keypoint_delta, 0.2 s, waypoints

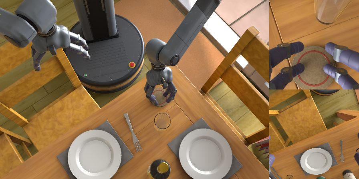R -248 893 433, 0 100 0, 97 0 24, 151, tips 22 -87 176, 22 87 176, -22 87 176, -22 -87 176. L 129 1246 393, 12 86 -49, -97 -1 -24, 36, tips 22 28 176, 22 -28 176, -22 -27 176, -22 28 176. Camera 1282, 1 94 33, 100 -1 0

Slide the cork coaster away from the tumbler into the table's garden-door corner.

R501500500499500499499500499 L525503516498501501507500503t500500500i500500501m500498501r500499500
